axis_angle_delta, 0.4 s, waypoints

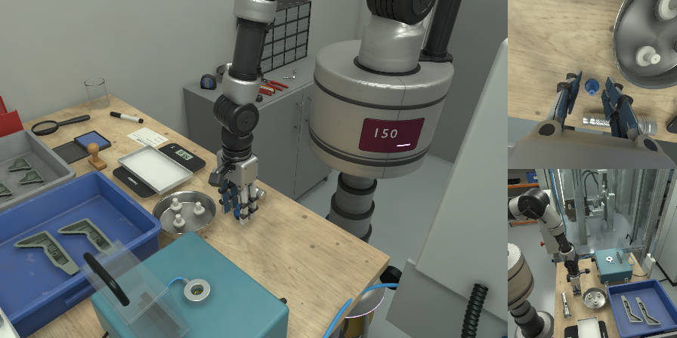R 260 -374 932, 0 0 -100, -71 -71 0, 48. Camera 939 -354 1545, -81 2 -59, 2 100 0

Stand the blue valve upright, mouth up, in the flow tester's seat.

position: 0.0 0.0 0.0; rotation: -0.97 0.23 0.03 0.1; gripper: 1.6
